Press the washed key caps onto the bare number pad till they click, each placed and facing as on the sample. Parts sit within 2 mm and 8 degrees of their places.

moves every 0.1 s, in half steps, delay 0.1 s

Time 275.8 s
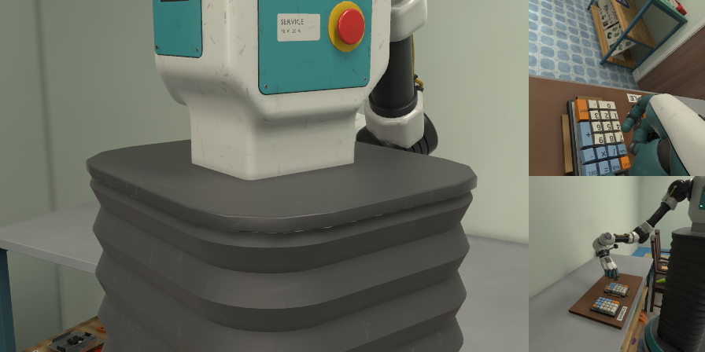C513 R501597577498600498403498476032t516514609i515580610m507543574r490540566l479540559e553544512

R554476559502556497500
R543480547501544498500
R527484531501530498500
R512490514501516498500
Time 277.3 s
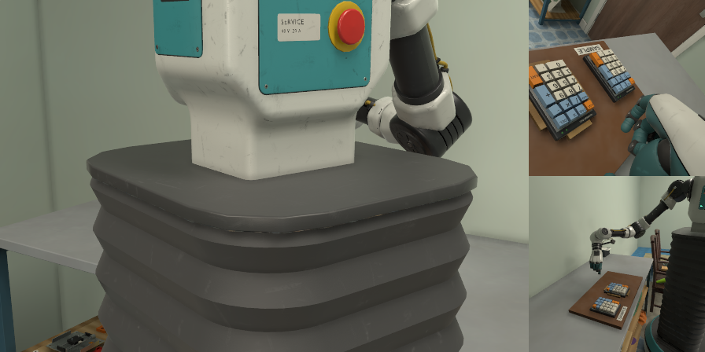C513 R512593589500600500401500515032t516514609i515580610m507543574r490540566l479540559e561539513

hold
hold
hold
hold
hold
R500496497
done
